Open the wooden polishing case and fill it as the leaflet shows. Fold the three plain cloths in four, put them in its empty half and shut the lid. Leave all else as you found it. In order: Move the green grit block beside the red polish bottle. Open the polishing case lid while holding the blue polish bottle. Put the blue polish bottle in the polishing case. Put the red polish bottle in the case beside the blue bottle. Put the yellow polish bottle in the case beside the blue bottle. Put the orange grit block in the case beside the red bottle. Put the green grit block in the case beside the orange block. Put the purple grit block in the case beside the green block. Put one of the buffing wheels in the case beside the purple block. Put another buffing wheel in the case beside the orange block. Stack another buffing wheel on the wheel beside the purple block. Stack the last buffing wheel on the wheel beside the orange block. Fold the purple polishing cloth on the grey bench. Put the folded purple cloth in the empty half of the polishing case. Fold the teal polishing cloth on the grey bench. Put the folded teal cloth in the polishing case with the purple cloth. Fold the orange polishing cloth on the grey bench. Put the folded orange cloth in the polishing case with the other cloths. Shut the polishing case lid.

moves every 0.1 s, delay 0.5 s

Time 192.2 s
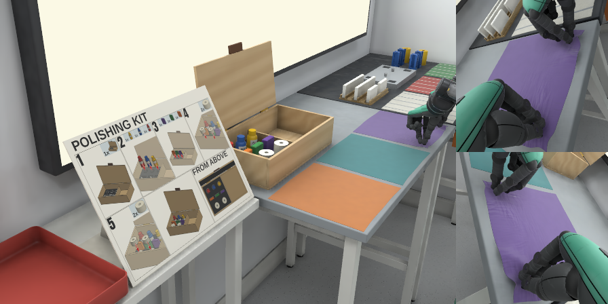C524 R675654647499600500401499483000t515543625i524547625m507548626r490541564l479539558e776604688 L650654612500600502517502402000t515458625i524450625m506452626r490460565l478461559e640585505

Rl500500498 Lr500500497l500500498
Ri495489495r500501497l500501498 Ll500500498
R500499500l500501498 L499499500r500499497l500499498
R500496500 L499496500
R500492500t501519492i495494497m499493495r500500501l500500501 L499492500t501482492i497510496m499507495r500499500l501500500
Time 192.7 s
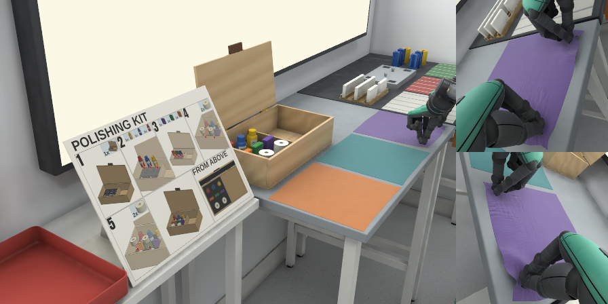C524 R675654647499600500401499483000t516544625i525548625m508547626r490540560l479540554e776604688 L650654612500600502517502402000t516455625i524450626m507453625r490460561l479460555e640585505

R500488500500501500500t500511496i496496498m499496497r499500503l500500503 L500489500t500490496i498506498m499503498r500501503l501502503
R498489502500503500500t499497499i498504500m500505499r500499508l500499507 L498489501500497501500t499503499i499497500m500494500r500501506l501502504
R495493505500506500500t499496500i499503501m500502500 L494493503500494500500t499504500i499497500m500497500r500500504l500501505
R493496507500508500500t499493499i499506500m500507500 L492496504500492500500t499506499i500495500m500493500r500500503l500500504
R493498508500509500500t499496500i499502500m500502500 L490498504500491500500t500502500i500498500m500498501r500500502
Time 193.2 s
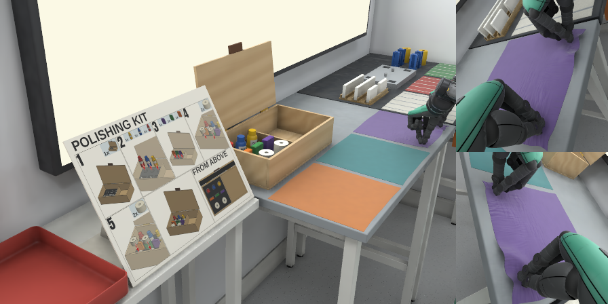C524 R675653647499600500401499483000t516545625i526547625m506547626r491541557l479541552e776604688 L650653612500600501517501402000t516455625i524450626m506453625r490459558l478459553e640584505

R493498508500510500500t499494500i500508500m500507500l501499501 L491498504500491500500t500504499i501492500m500493500r500500502
R493499507500510500500t500499500i500502500m500502500 L490498504500490500500t500501500i501496500m500499500r500500502
R492498507500510500500t500494500i500506500m500507500 L491499504500490500500t500505500i500496499m500494500
R493498508500510500500t500499500i500500499m500502500 L490499505500490500500t500501500i500497500m500499500
R493498508500509500500t500493500i500506499m500507500e493501500 L490498505500491500500t500506500i500492500m500493500
